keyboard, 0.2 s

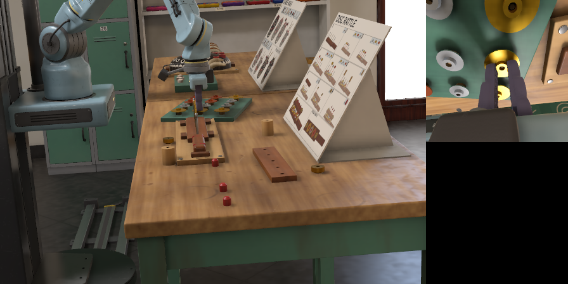R -59 369 1871, 0 100 0, 7 0 -100, 12. Base. Camera 405, -1 25 97, 100 6 0

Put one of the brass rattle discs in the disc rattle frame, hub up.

> r23 s4 x12
